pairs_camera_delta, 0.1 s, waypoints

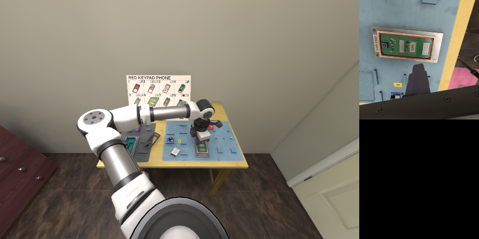R 95 121 628, -1 72 69, 31 66 -68, 0. Base. Head 0 43. Camera 585, 0 -73 -68

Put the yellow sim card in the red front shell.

position x=-30 y=-10 z=+10 rotation rx=+0.1 ry=-16.1 rz=-15.0 grip=+1 | base forward=+0 left=+0 turn_left=+0.0 | head pan=-0.2 tilt=+0.0
